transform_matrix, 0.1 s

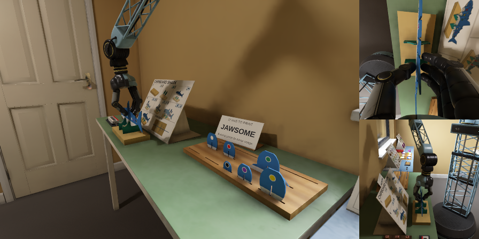R 689 -12 128, 6 -8 -99, 65 -75 10, 10, tips 0 -19 175, 30 14 177, 0 14 178, -30 13 178. Camera -100 -380 298, 96 15 -25, 15 -99 -2
matrix: 0.759 0.648 0.063 0.689 0.651 -0.755 -0.079 -0.012 -0.003 0.101 -0.995 0.128; gripper: 0.010; thumb: 0.000 -0.019 0.175; index: 0.030 0.014 0.177; middle: 0.000 0.014 0.178; ring: -0.030 0.013 0.178

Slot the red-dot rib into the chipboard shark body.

matrix: 0.759 0.648 0.063 0.688 0.651 -0.755 -0.078 -0.012 -0.003 0.100 -0.995 0.149; gripper: 0.023; thumb: 0.000 -0.024 0.176; index: 0.030 0.020 0.178; middle: 0.000 0.022 0.178; ring: -0.030 0.021 0.178
